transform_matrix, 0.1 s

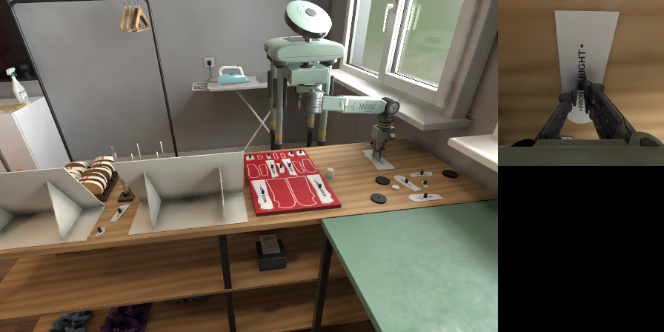R 545 275 25, 0 0 -100, 4 -100 0, 10. Base. Camera 1706 -427 666, -87 5 -49, 8 100 -4
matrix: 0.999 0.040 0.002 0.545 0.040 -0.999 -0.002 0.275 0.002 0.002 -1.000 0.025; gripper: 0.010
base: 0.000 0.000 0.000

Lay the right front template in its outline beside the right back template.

matrix: 0.999 0.040 0.003 0.545 0.040 -0.999 -0.002 0.275 0.002 0.002 -1.000 0.026; gripper: 0.000
